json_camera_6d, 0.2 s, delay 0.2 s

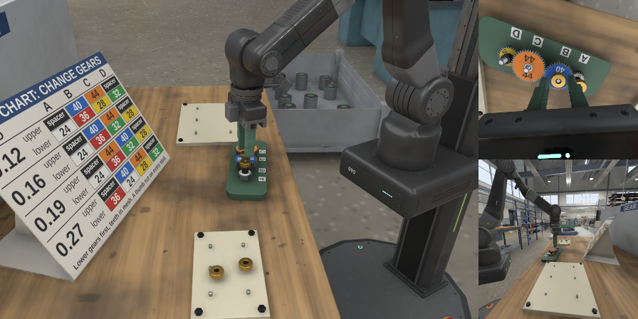R 15 -26 942, -1 86 50, 37 47 -80, 29. Camera 529, 0 -86 -50
{"arm": {"position": [0.015, -0.026, 0.942], "rotation": [0.928, -0.182, 0.324, 0.372, 0.468, -0.801], "gripper": 0.029}}

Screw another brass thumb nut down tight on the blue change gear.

{"arm": {"position": [0.016, -0.023, 0.944], "rotation": [0.229, -0.489, 0.842, 0.973, 0.117, -0.197], "gripper": 0.029}}
